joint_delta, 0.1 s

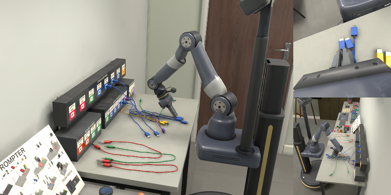R joints 20 41 96 -11 77 167, 327 -144 23, -58 1 -81, 3 100 -1, 8. Torso joints 422. Base. Camera 92 1609 758, 21 -92 -34, -97 -24 3

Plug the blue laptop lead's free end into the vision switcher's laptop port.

R500508501499492502501 B500500500
